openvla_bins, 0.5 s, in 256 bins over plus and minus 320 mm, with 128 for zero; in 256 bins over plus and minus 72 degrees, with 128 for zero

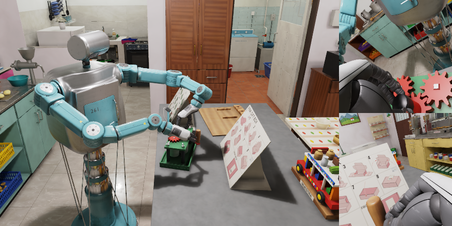R 122 122 1342, 63 30 71, 64 31 -70, 0, tips 14 38 124, 18 49 125, 6 44 72. L 80 83 1467, 0 91 41, 89 -18 41, 21, tips 22 -28 124, 25 -65 126, 6 -63 124. Base. Camera 854, -1 -91 -41

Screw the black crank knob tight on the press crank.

128 128 128 128 128 128 0 128 128 128 128 128 128 128 128 127 128 129 129 128 127 128 17 127 128 128 128 128 128 128 128 128 128 128 128
